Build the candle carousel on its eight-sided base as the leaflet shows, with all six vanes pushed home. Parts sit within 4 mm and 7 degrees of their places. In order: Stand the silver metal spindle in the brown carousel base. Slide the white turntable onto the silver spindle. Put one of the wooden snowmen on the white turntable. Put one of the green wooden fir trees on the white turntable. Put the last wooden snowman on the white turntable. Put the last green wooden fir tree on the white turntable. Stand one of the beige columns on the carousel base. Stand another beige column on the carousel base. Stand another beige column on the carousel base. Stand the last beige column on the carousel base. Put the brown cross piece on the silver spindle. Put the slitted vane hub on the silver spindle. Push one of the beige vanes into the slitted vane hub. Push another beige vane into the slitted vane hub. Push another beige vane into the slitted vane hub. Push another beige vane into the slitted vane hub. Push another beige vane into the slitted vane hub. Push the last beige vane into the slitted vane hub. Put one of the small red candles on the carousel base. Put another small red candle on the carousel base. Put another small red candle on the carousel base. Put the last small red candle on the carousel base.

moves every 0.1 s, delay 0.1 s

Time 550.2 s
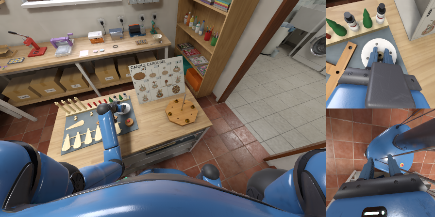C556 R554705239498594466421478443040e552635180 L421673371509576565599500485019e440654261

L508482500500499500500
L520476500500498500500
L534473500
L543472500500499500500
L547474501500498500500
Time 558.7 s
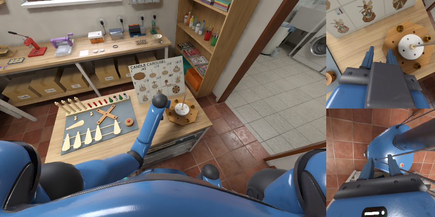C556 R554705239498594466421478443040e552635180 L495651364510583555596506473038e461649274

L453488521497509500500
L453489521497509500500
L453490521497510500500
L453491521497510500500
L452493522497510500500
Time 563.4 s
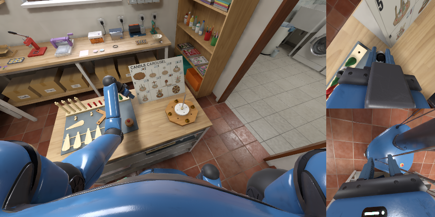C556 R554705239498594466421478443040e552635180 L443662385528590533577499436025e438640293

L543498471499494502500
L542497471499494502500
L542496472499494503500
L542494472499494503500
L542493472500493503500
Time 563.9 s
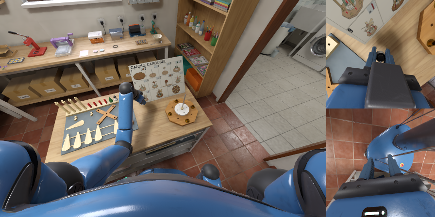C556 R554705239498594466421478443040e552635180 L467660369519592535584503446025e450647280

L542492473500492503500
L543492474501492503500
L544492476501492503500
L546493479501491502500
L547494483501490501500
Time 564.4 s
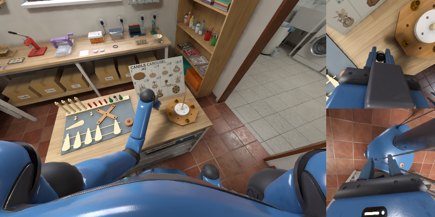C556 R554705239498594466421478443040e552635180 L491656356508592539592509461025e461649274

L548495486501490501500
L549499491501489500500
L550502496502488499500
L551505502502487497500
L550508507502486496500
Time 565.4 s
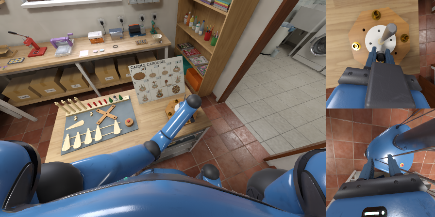C556 R554705239498594466421478443040e552635180 L537661358497590544600502504025e486638280

L503501502500499499500
L501500501
hold
hold
L500500500
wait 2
L500505500501500500500
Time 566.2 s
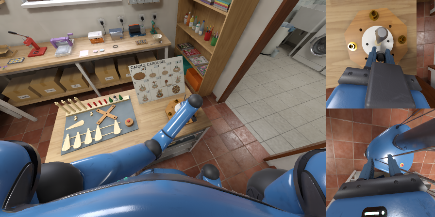C556 R554705239498594466421478443040e552635180 L538662359497590544600501505025e486637280

L500509500
L500509499
L500507500
L500506500
L499506500
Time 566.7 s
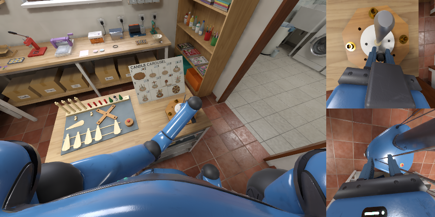C556 R554705239498594466421478443040e552635180 L538666359497589545600501505025e485638279

L499505500
L500504500
L500503500
hold
hold
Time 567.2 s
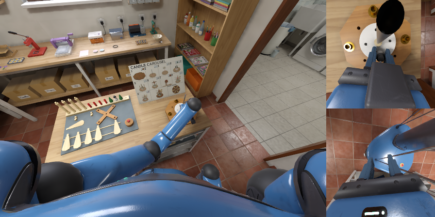C556 R554705239498594466421478443040e552635180 L538668359497589545600501505025e485639279

L500500500
hold
hold
L500500499500499500513
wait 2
L500499500
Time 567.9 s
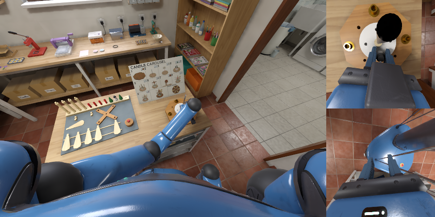C556 R554705239498594466421478443040e552635180 L538668358497589545600501506025e485639278

hold
hold
hold
hold
L500491495
L500480491501501500500
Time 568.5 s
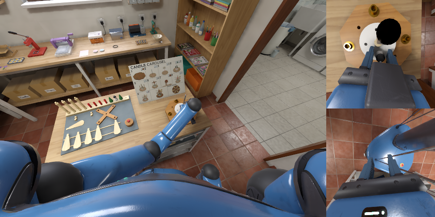C556 R554705239498594466421478443040e552635180 L538667358497589545600501506038e485639278

L500472489507502500500
L498469490512502500500
L490470494513503501500
L480474500511504502500
L468479507510506502500
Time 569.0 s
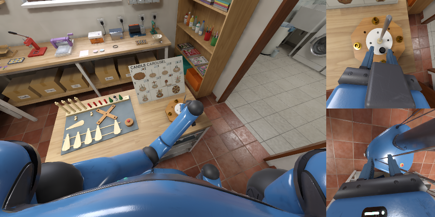C556 R554705239498594466421478443040e551635180 L534651354499580561600501500038e482643272

L458483513509508502500
L453487516507510502500
L452490518504511502500
L453493519502511502500
L454496519500511502500
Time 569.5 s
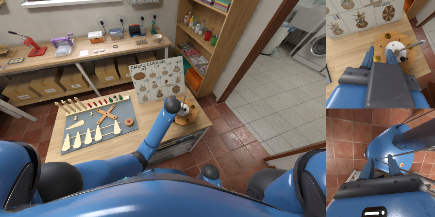C556 R554705239498594466421478443040e552635180 L509644362509573568598505482038e467649270

L454497519498511502500
L454498519497512502500
L454499519496512502500
L454500519495511502500
L454501519494510502500
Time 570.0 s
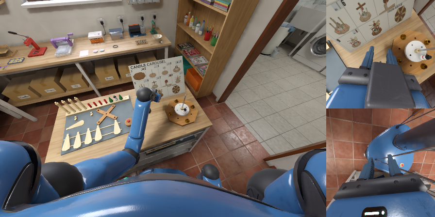C556 R554705239498594466421478443040e552635180 L483643373521577560591506460038e456648277

L454501519494510502500
L454502519495510502500
L454502519495509501500
L454503518494508501500
L453504518495507501500
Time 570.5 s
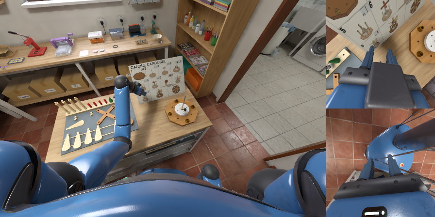C556 R554705239498594466421478443040e552635180 L458645383529584546582503443038e444642290

L453506518496506501500
L453507518496506502500
L453509517496506502500
L454512516497505501500
L455518514498504501500
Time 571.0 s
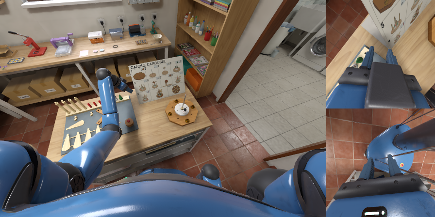C556 R554705239498594466421478443040e552635180 L429651393533588535574500433038e431632301

L457522511498503501500
L464526506499502501500
L472527502500501502500
L484520498
L493511496500500501500
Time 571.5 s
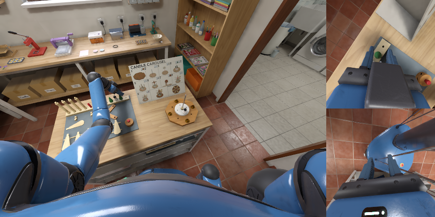C556 R554705239498594466421478443040e552635180 L414663395532589533572500430038e423628303

L498505497
L499502498
L500501499
hold
hold
hold
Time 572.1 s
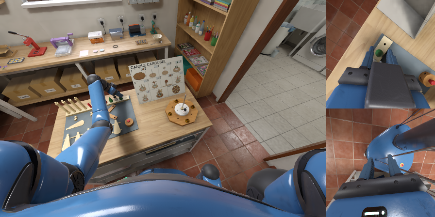C556 R554705239498594466421478443040e552635180 L414664394532589533572500430038e423629302

hold
L500505500
L500511500
L500515500499500500500
L501515500
L501513500
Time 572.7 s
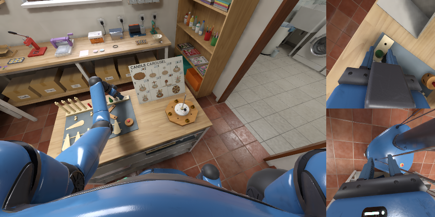C556 R554705239498594466421478443040e552635180 L414670394532589532572499430038e423629301

L500511500
L500506500
hold
hold
L500500500500501500462
hold
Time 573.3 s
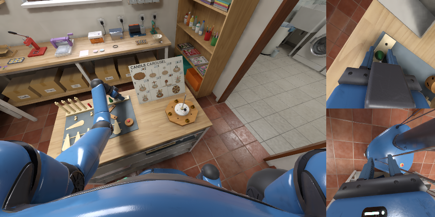C556 R554705239498594466421478443040e552635180 L414673394532589532572499430038e423629301

hold
hold
hold
hold
hold
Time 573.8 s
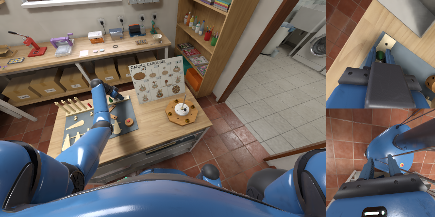C556 R554705239498594466421478443040e552635180 L414673394532589532571499430026e423629301

hold
L500489500
L501479499
L507478496
L517482493500501500500
L530487488501503500500
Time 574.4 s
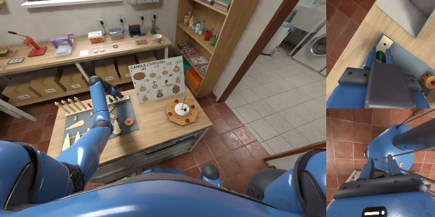C556 R554705239498594466421478443040e552635180 L416666393532589532571499430026e425630301

L539491483501503500500
L546496481500504500500
L548498481500504500500
L548499481500504500500
L548500481500505500500
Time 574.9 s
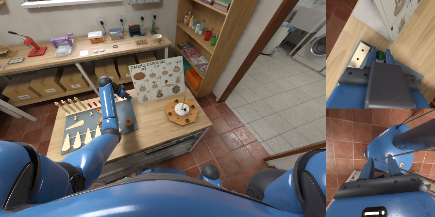C556 R554705239498594466421478443040e552635180 L439662384533589531567501425026e436640292

L549501483499505500500
L549501484499505500500
L549500485500505500500
L550499486500505500500
L550499487500505500500
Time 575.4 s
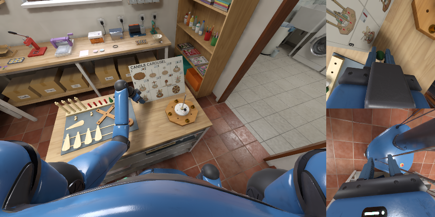C556 R554705239498594466421478443040e552635180 L466663375535590527560501420026e447644286

L550499489500505500500
L550499490499505500500
L550498491499505500500
L550498491500505499500
L551498491501504499500
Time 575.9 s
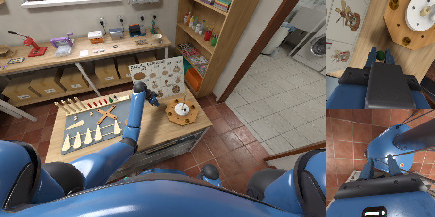C556 R554705239498594466421478443040e552635180 L494662369537590523552501414026e458644285

L551498491501504499500
L550498490500504499500
L546500489500503499500
L541501489501502499500
L530501492501502499500
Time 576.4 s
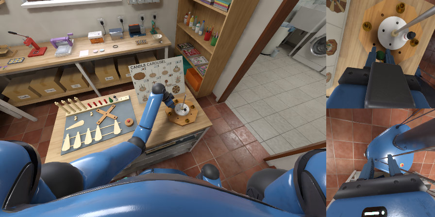C556 R554705239498594466421478443040e552635180 L521662364539589521546501411026e468642285

L518500494
L509500497
L504500498
L501500499
hold
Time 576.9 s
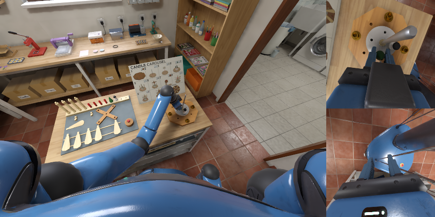C556 R554705239498594466421478443040e552635180 L529662362540589522545501411026e470641285

L500500500
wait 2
L500504500
L500509501
L500509501501500500500
L500507500
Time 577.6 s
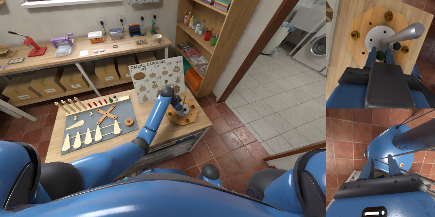C556 R554705239498594466421478443040e552635180 L529665362540589522545501411026e470642284

L500506500
L500505500
L500505500
L500504500
L500503500
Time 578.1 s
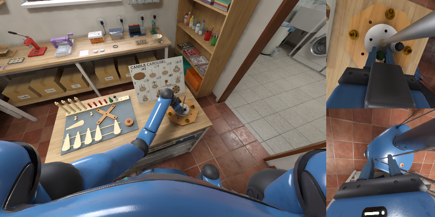C556 R554705239498594466421478443040e552635180 L529668362540589522545502411026e469643283

hold
hold
L500500500
hold
hold
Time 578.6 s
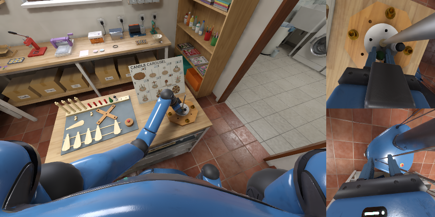C556 R554705239498594466421478443040e552635180 L529669362540589522545502411026e469643283

L500500499500496500500
L501500497500491500500
L503500495500484500500
L505500494500479500500
L506499493500476500500
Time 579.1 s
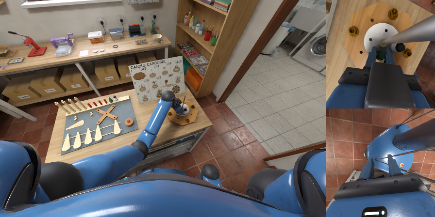C556 R554705239498594466421478443040e552635180 L530669361536589529560502420026e470644279

L507500494500475500500
L508500495500474500500
L508500496500474500500
L509499498500474500500
L509499499500474500500
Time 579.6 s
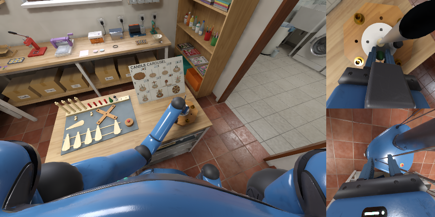C556 R554705239498594466421478443040e552635180 L534668358516589543593502462026e476644276

L509500500500475500500
L508500501500478500500
L506500501500483500500
L503500500500489500512
L501499501500495500500
